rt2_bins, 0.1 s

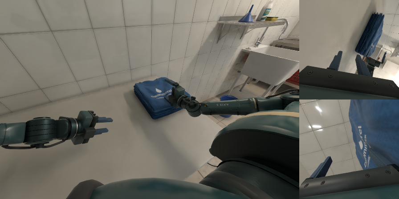R 522 -378 933, 100 1 -10, -10 0 -100, 109. L 442 -10 914, 26 -72 -64, 21 -61 77, 41. Base. Head -28 40. Camera 104 -40 1298, 68 -36 -64, -47 -88 0

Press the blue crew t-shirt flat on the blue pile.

0 128 128 130 128 129 128 1 128 128 128 128 128 128 159 128 128 128 128 128
